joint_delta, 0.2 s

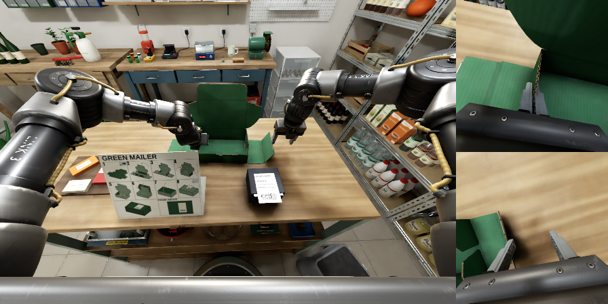R joints 105 26 -119 86 -64 5 -27, 623 -249 933, 18 -1 -98, -4 -100 0, 70. L joints 97 16 -121 94 -50 -30 -18, 658 139 890, 60 -1 -80, -3 -100 -1, 2. Torso joints 727. Base. Head 0 49. Camera 126 -1 1421, 66 0 -75, 0 -100 0

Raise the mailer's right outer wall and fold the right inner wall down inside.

R514479505538509464556501 L500500501500506512489498 T499 B500500501 E500500
